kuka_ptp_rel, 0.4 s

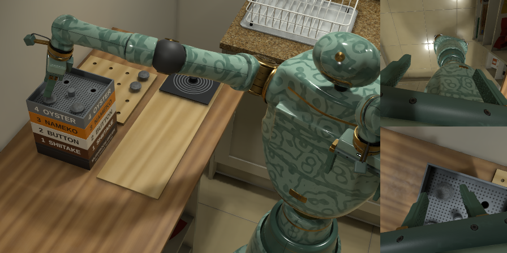R joints 127 22 101 56 -90 -83 -10, 460 -710 260, 26 -25 -93, -69 -73 0, 56. L joints 138 41 -81 114 -97 136 -149, 309 162 377, 0 0 -100, 0 -100 0, 110. Torso joints 332. Base. Camera 1183 330 1327, -57 -41 -71, -62 78 5

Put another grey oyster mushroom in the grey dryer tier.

R: PTP_REL {A1 4.94, A2 -1.09, A3 -3.62, A4 11.90, A5 -2.08, A6 -2.28, A7 -2.89}
L: PTP_REL {A1 0.04, A2 0.04, A3 -0.02, A4 -0.03, A5 -0.01, A6 0.04, A7 -0.08}
